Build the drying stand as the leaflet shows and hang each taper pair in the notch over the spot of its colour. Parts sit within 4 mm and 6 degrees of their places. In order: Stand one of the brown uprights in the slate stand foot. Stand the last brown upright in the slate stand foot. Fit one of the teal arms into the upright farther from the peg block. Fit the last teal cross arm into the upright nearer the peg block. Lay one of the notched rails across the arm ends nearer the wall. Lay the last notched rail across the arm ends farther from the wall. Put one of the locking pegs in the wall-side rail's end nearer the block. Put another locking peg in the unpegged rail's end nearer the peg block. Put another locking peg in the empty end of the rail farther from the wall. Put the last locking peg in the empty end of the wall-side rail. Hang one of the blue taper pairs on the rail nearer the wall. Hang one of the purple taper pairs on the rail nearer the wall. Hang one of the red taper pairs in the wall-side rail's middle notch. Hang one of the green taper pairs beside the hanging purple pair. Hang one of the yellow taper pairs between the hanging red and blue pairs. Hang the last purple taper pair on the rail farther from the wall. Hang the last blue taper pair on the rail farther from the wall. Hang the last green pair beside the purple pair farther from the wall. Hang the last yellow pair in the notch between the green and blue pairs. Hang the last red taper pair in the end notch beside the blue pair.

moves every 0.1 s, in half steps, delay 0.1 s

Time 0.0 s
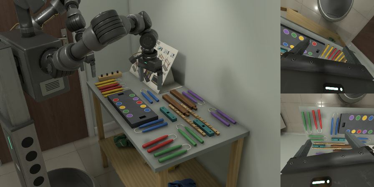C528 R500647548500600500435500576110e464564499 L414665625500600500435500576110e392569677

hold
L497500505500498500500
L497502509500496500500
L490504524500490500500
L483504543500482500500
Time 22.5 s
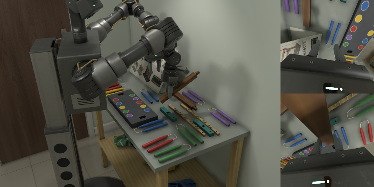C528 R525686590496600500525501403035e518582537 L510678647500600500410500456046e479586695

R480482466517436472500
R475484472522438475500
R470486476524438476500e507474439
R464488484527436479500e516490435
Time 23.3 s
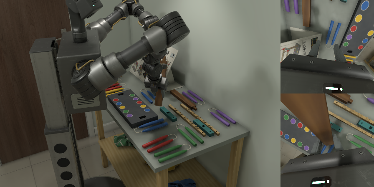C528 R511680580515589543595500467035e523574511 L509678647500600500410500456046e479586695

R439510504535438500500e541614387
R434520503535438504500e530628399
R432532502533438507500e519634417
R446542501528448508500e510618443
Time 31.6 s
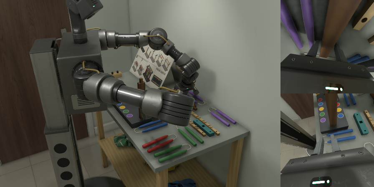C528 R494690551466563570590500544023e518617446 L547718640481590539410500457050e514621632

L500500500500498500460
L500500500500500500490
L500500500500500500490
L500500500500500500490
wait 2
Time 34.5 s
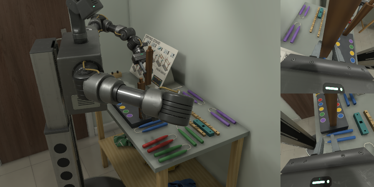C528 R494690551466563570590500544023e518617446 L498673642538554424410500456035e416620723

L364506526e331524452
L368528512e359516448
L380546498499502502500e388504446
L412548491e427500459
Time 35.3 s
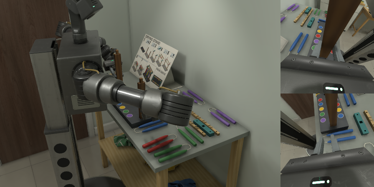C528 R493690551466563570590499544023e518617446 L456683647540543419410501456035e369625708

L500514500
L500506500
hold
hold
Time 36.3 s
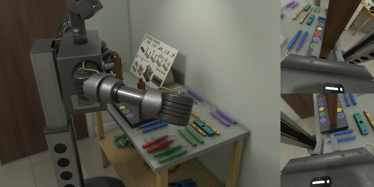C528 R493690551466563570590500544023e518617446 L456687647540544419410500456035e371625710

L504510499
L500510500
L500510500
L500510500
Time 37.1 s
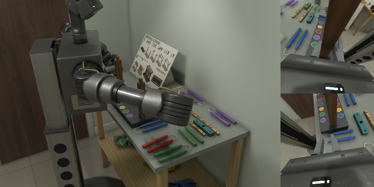C528 R493690551466563570590500544023e518617446 L456692646540543419410501456035e374626711

hold
hold
L500498500
hold
hold
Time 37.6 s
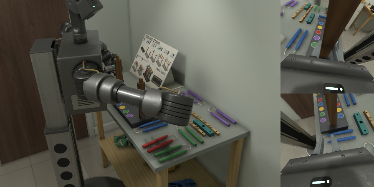C528 R493690551466563570590500544023e518617446 L457691646540543419410501456035e374626711

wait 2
L500496500
L500490500
L500484500
L499482498
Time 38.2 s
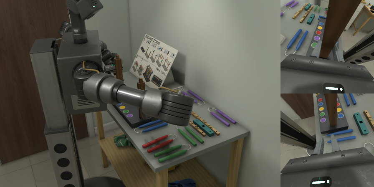C528 R494690551466563570590500544023e518617446 L457689646540543419410501455035e373625711

L499484498
L500488500
hold
hold
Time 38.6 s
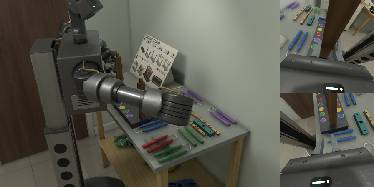C528 R493690551466563570590500544023e518617446 L457686646540543419410501455035e372625710

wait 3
L499502498
L499506498
L499508498
L501510498
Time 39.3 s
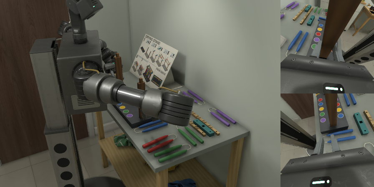C528 R493690551466563570590500544023e518617446 L457687646540543419410501456035e372625710

L501510498
L499510498
L500510500
L500512500
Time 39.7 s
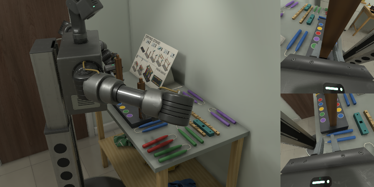C528 R494690551466563570590500544023e518617446 L457689646540543419410501455035e373625711

L500512500
L500500500
hold
hold
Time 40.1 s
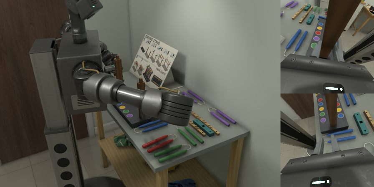C528 R493690551466563570590499544023e518617446 L457690646541543419410501455035e374625711

hold
hold
hold
L500496500
L498492501
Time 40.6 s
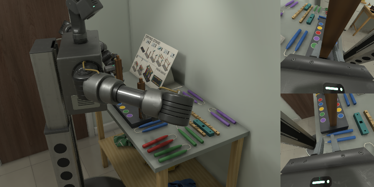C528 R493690551466563570590500544023e518617446 L457690646540543419410501456035e374625711

L498486501
L500482500
L499486498
L499490498
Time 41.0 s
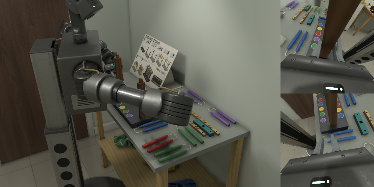C528 R493690551466563570590500544023e518617446 L457688646540543419410501455035e373624711

hold
hold
hold
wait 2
L501502502
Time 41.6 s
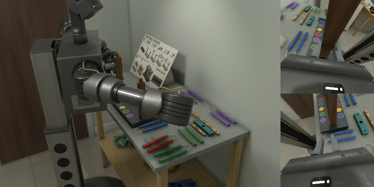C528 R493690551466563570590500544023e518617446 L457686646540543419410501455035e372624710

L499506504498502501500
L497508505
L497508505
L499508504
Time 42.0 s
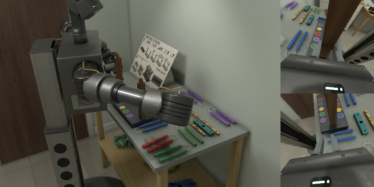C528 R494690551466563570590500544023e518617446 L456688647540543419410500456035e373624711

L500510500
L502512499
L500510500
L500510500
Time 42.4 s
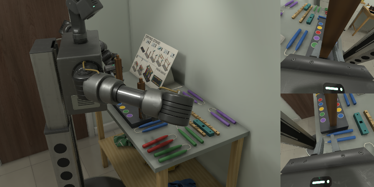C528 R493690551466563570590500544023e518617446 L456690647540543419410500456035e374624711

L500512500
L499512502
L498512501
L498512501
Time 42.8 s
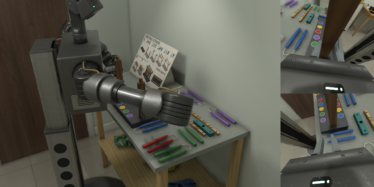C528 R494690551466563570590500544023e518617446 L456693647540542418410500456035e376625712

L501510502
L501512502
L498512501
L498512501
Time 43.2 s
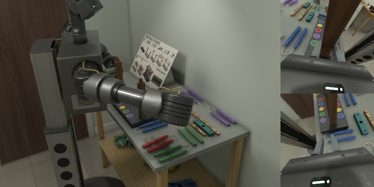C528 R493690551466563570590500544023e518617446 L456695647540542419410500456035e378625713

L499508502
L499504502
L500500500500500500500
hold
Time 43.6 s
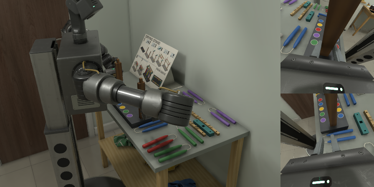C528 R493690551466563570590499544023e518617446 L456696647540542418410500456035e379625714

hold
hold
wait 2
L499500502502500499515
hold
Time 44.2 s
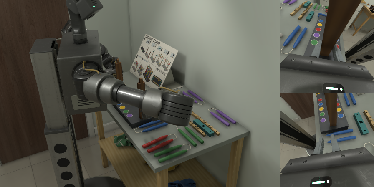C528 R493690551466563570590500544023e518617446 L456696647540542418410500456035e379625714

hold
hold
hold
hold
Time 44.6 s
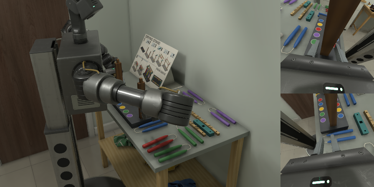C528 R493690551466563570590500544023e518617446 L456696647540543419410501456050e378625713

hold
hold
hold
hold
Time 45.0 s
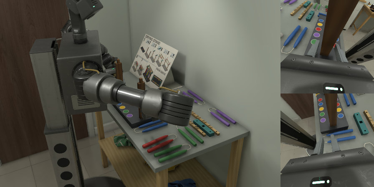C528 R493690551466563570590500544023e518617446 L456696647540543419410501456050e378625713

R502500501500502500500 L499498504
R510500505498506501500 L495494510
R529500512496514499500 L487488520
R547500519493526496500 L483482532
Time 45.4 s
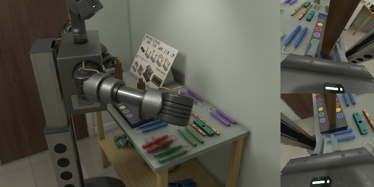C528 R494690551467563570591500543023e518617446 L456696648540543419410501456050e377625713

R564498527488544495500 L479478542
R578494529484558494500e519472536 L478476546
R577490527480566497500 L483476547502500501500
R574488524479568500500 L495476547506500505500
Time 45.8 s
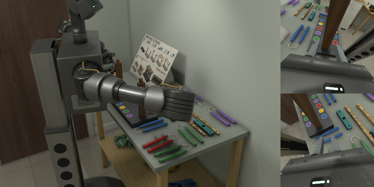C528 R508690556491570571599500514023e520614451 L452691657540543419410501456050e370621709

R567490522480566502500 L526476544513500509500
R561492517480564504500 L559478537522500512492e538498522
R555494515483564505500 L588484524534500517500e570508540
R550496514483562507500 L605486508542500521500
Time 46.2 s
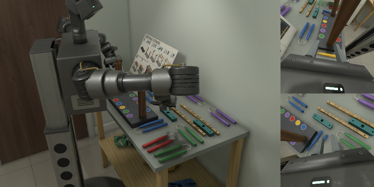C528 R523687560521580556594500465023e527601469 L457686666537553424410500456047e372618711

R550496514484564511500e496420639 L606490491544500522500
R550498512485568513500e486430634 L599492477547500524500
R547500511486568515500e481452618 L588492467549500523500
R545500512489570518500 L584492458549500525500
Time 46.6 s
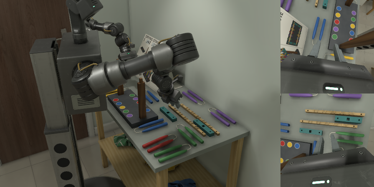C528 R534687564536587532566500425023e528585498 L479684665526580446410500456042e402619721

R544502514491572519500 L581490449549500525500
R542504515493570519500 L577486444549500523500e743436440
R538508516496570520500 L574482447544500520500e712408412
R534510515498570521500 L567478459537500518500e664402399
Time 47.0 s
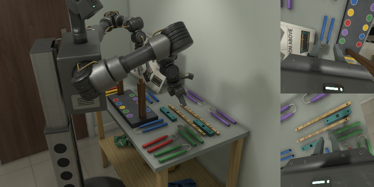C528 R543687567534594507520500402023e525582515 L496682654510597479410500457042e453611716

R531512520502570520500 L552482472527500513500e608422415
R530516522503570518500 L535488485515500508500e559446440
R530522522507570517500 L519494494507500502500e526464467
R528526525509568516500 L510498499e510482484
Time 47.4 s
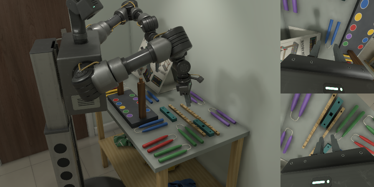C528 R551690571518598494467500406023e526590524 L508678648500600500410500456042e478594698

R525534522511568516500 L504498499500500500500e503494495
R522542518512568513500
R516548512511562509500 L499500498
R509548508510552505500
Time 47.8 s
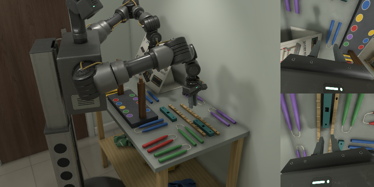C528 R556697575503600496424500435023e528602528 L510677647500600501410500456042e479592696

R503540503505530503500
R501530502502510499500
R500518500
R500510500
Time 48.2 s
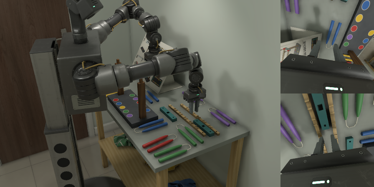C528 R557706577500600500410500456023e529611528 L510677647500600501410500456042e479592696

R500504500500500500500
hold
hold
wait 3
R500506500
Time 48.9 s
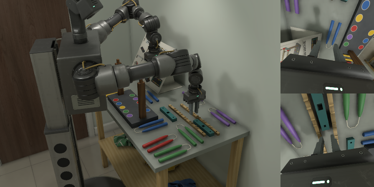C528 R557708577500600500410500456023e529612528 L510677647500600500410500456042e479592696

R500512500
R500522500
R502530499500498500500
R502532499
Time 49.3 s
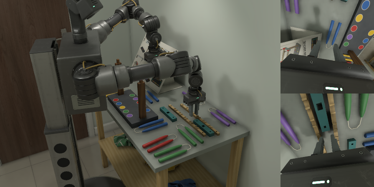C528 R558711577500600500410500456023e529614528 L509677647500600500410500456042e479592696

R500530500
R498526501
R500520500
R500516500
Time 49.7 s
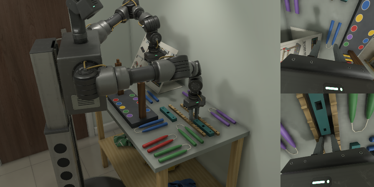C528 R558717577500600500411500455023e529619530 L510677647500600501410500456042e479592696

R500510500
hold
R500500500502500499516
hold
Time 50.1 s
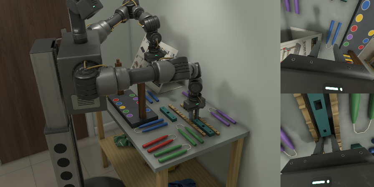C528 R558719577500600500411500455023e529621530 L510677647500600500410500456042e479592696

hold
hold
hold
R502500493
R507500483
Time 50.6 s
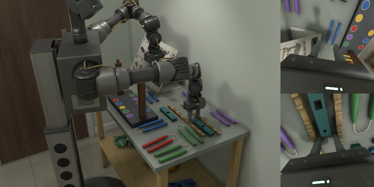C528 R558719577500600501411500455039e529621529 L510677647500600500410500456042e479592696

R517498468
R524498455e512488469
R526500448
R526500446
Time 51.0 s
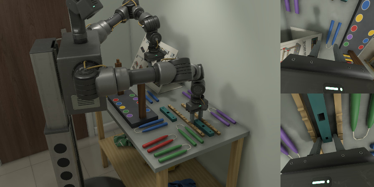C528 R561719571500600501411501455039e531620525 L510678647500600500410500456042e479592696

R523500451
R520500456
R516500468
R509500483
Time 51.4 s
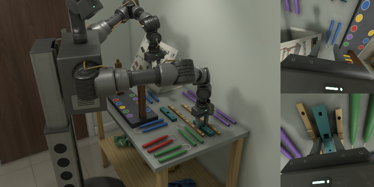C528 R566719560500600501411500455039e532619517 L510677647500600500410500456042e479592696

R504500493
R501500498
R500500500500500500461
hold
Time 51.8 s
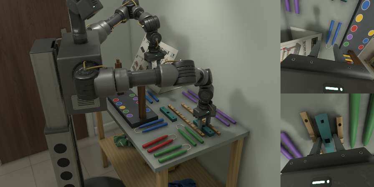C528 R567719557500600501411500455039e533619515 L510677647500600500410500456042e479592696

hold
hold
hold
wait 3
R499492498
